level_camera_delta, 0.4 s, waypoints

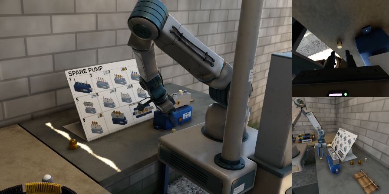R 135 523 1187, 47 86 19, -36 -1 93, 30. Base. Camera 587, 1 33 94, 100 -4 0

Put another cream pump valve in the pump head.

R503531499500501501500 B500500500
